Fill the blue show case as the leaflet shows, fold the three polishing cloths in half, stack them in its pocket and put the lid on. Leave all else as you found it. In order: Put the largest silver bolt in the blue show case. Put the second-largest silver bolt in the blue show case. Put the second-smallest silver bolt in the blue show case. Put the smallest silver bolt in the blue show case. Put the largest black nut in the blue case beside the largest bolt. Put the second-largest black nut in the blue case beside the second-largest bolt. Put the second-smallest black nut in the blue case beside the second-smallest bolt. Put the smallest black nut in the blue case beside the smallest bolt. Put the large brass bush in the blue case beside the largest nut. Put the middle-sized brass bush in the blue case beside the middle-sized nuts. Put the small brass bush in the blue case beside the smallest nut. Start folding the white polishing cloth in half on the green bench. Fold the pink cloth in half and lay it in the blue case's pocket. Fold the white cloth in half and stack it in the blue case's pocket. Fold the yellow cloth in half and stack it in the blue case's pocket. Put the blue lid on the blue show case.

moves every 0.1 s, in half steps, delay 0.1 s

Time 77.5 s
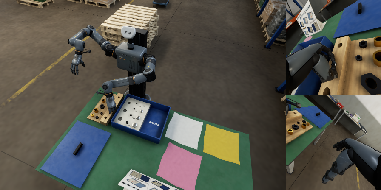C549 R363732519500600500463500407096t517487622i529606623m506607625r482607621e368696630 L438775440500600500465500594006t517471608i525442609m506456564r487458557e518704476

L500490498
L500484500
L500482500
L500480500
L500476500
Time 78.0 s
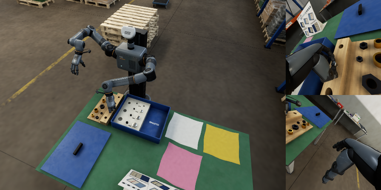C549 R363732519500600500463500407096t517487622i529606623m506607625r482607621e368696630 L438772440500600500465500594006t517471607i525442609m506455563r486458556e518703477

L500474500
L500472500
L502470500
L500466500
L500460500
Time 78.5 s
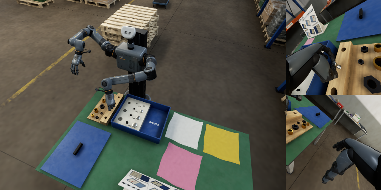C549 R363732519500600500463500407096t517487622i529606623m506607625r482607621e368696630 L438765440500600500465500594006t517471607i525442609m506455563r486458556e519700477

L502454500e502476508
L508450502500498500500
L526452506500494500500
L546462508500490498500
L564476510500488498500
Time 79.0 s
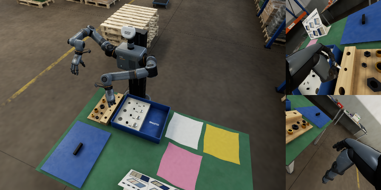C549 R363732519500600500463500407096t517487622i529606623m506607625r482607621e368696630 L441753440500600500463500593006t517471607i525442609m506455563r486458556e522695479

L574490514502486500500
L576498514502484500500
L576500514500484500500e558492516
L576500514500484500500e560490520
L578500514500484498500
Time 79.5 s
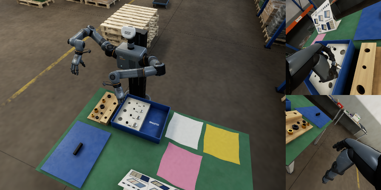C549 R363732519500600500463500407096t517487622i529606623m506607625r482607621e368696630 L460749444499600500451500587006t517471607i525442609m506455563r486458556e538692482

L578500514502484498500
L576502514502484500500
L576500514500484498500
L576500514500484498500
L576500514502484500500
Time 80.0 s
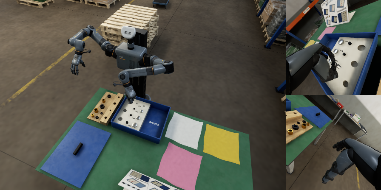C549 R363732519500600500463500407096t517487622i529606623m506607625r482607621e368696630 L482750448500600500438500579006t517471607i525442609m506455563r486458556e555693489

L576500514502484500500
L574500514500484498500
L572502514500486498500
L562510512500488498500
L550522510500490500500t501498499i499508496
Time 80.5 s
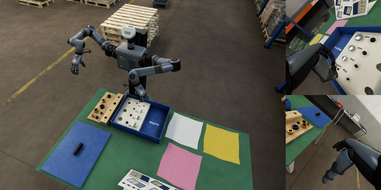C549 R363732519500600500463500407096t517487622i529606623m506607625r482607621e368696630 L502750451500600500427500569006t517471607i525442609m506455563r486458556e570695500

L530532506500494500500
L514538502
L504536500
L500530500
L500522500
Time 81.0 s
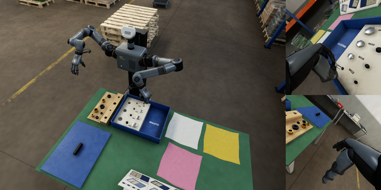C549 R363732519500600500463500407096t517487622i529606623m506607625r482607621e368696630 L510758453500600500424500565006t517471608i525442610m506455563r486458556e575698504

L500514500e496496498
hold
L500500500
hold
L500500500
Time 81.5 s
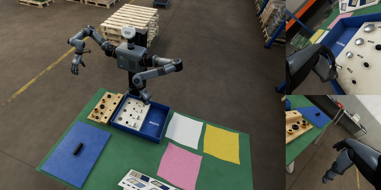C549 R363732519500600500463500407096t517487622i529606623m506607625r482607621e368696630 L510762453500600500424500565006t517471608i525442610m506455563r486458556e574698503

L500500500
L502500500
L502500498
L502502498
L502504500
L502506500
L500506500
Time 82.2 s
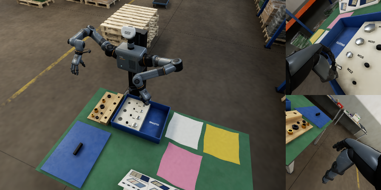C549 R363732519500600500463500407096t517487622i529606623m506607625r482607621e368696630 L510763453500600500424500565006t517471608i525442610m506455563r486458556e575699503

L500504500
L500504500
L500506500
L500506500
L500506500
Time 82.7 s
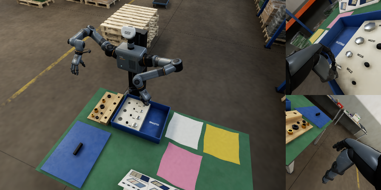C549 R363732519500600500463500407096t517487622i529606623m506607625r482607621e368696630 L510764452500600500424500565006t517471608i525442610m506455563r486458556e575699503

L500506500
L500506500
L500508500
L500510500
L500512502
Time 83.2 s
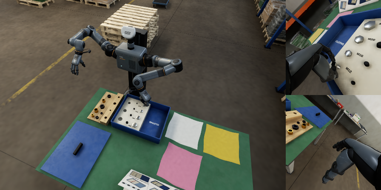C549 R363732519500600500463500407096t517487622i529606623m506607625r482607621e368696630 L510766452500600500424500565006t517471608i525442610m506455563r486458556e574699502

L500512502
L500510500
L500510500
L500510500
L500510500
